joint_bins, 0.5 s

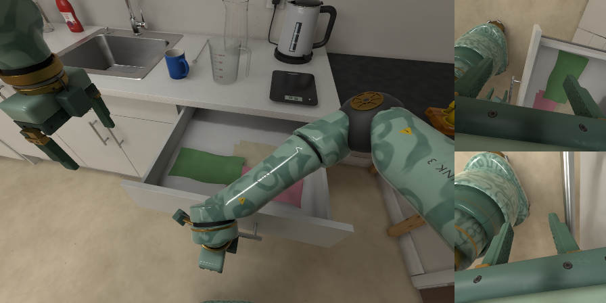R joints 92 0 -119 115 -132 79 19, 276 22 804, 0 0 -100, 98 -20 0, 50. L joints 112 61 -88 121 -119 122 97, 409 264 1063, 0 0 -100, 98 -21 0, 100. Torso joints 303. Base. Head 0 50. Camera 157 0 1334, 64 0 -77, 0 -100 0

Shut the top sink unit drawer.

124 127 124 124 124 125 129 117 128 128 128 128 128 128 128 232 128 128 128 128 128 128
